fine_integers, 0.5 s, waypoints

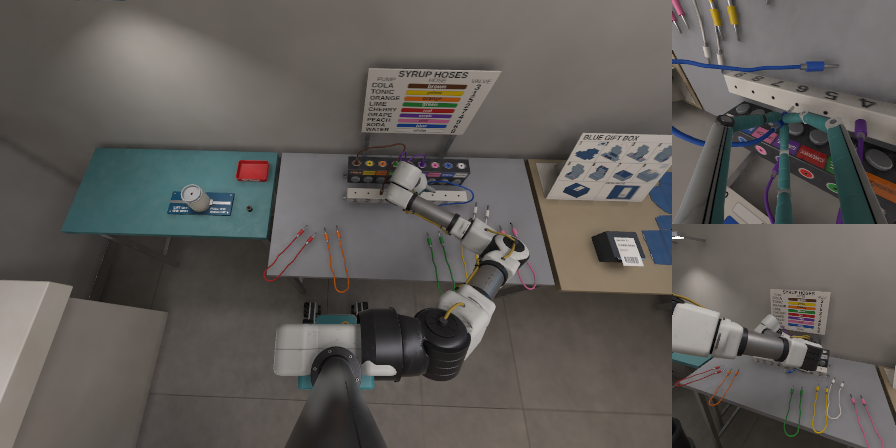R 604 -364 110, 29 -45 -84, 50 82 -27, 7, tips 0 -12 199, 4 2 198, -11 7 199. Base. Head 0 68. Camera 33 -10 1144, 37 0 -93, 0 -100 0
60351,-36385,10982,6289,26083,-5447,699,0,-1185,19905,418,166,19789,-1116,730,19947,0,0,0,11,11862

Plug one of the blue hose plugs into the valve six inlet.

60699,-36107,9314,6030,25877,-6334,0,-100,15,19501,328,72,19722,175,-679,19258,-7,9,-1,18,11862
